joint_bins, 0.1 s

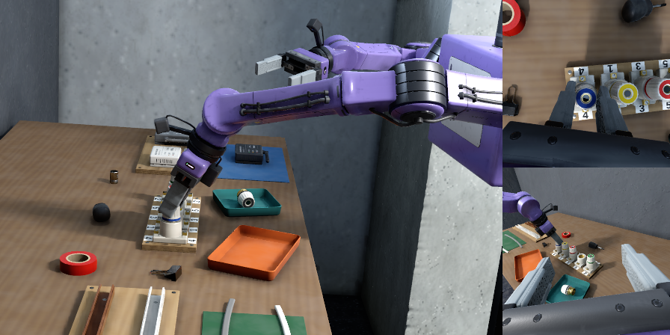R joints 119 107 61 144 63 19 4, 473 -235 1064, 82 54 -16, 56 -82 13, 94. L joints 102 15 56 54 98 56 -4, 727 115 879, 40 -17 -90, -40 -92 -1, 30. Torso joints 692. Camera 863 1573 1412, -18 -94 -29, -98 17 7

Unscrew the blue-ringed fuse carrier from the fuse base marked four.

128 128 128 128 128 129 128 255 130 114 117 119 125 139 168 1 127
